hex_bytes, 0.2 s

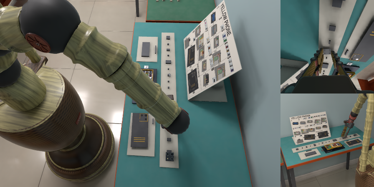R 107 800 326, 5 92 40, -99 10 -10, 29. Base. Camera 835, -3 86 50, 100 3 0

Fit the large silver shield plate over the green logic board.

6D382E7547F785681CD2A800800800
